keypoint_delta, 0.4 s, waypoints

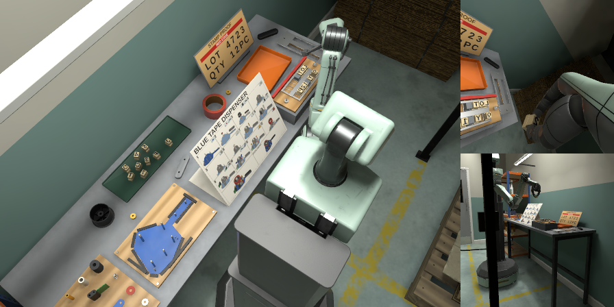R 339 1102 1068, 31 94 17, -5 -16 99, 7, tips 20 38 148, 21 74 150, 9 54 75, -13 52 67. Base. Camera 2296, -2 87 50, 100 2 0

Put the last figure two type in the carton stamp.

R448582507490501522474505505t502512496i502488497m500500500r500500500 B500500500
